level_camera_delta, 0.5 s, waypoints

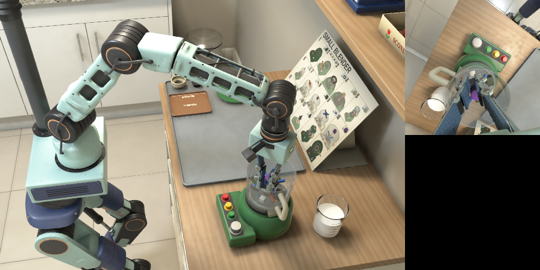R 166 886 732, 0 100 0, -84 0 54, 13. Base. Camera 1080, 0 70 72, 100 0 0

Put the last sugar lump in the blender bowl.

R500500500500500500515 B500500500
